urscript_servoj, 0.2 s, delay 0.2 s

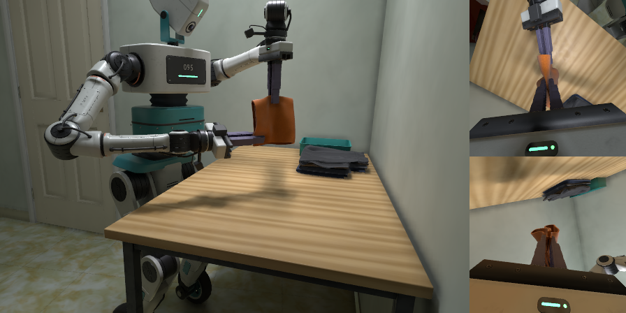R joints 22 48 -49 115 133 -10 -62, 476 -17 961, 50 86 0, -79 46 41, 11. L joints 108 9 -85 69 103 -103 -58, 501 21 1081, 2 -1 -100, -87 50 -2, 8. Torso joints 345. Base. Camera 997 -857 1120, -58 79 -22, 80 59 2
servoj([0.3758, 0.8364, -0.8467, 2.0045, 2.3242, -0.1693, -1.0744]) # right
rq_move(234) # right
servoj([1.8765, 0.1628, -1.4755, 1.2097, 1.7948, -1.7896, -1.0054]) # left
rq_move(238) # left
set_torso([0.345])
set_base([0.000, 0.000, 0.0000])

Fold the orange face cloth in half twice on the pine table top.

servoj([0.3350, 0.7928, -0.7854, 1.9673, 2.2122, -0.2232, -1.2271]) # right
rq_move(245) # right
servoj([1.8635, 0.2031, -1.4711, 1.2792, 1.7765, -1.7510, -0.9807]) # left
rq_move(247) # left
set_base([0.000, 0.000, -0.0002])
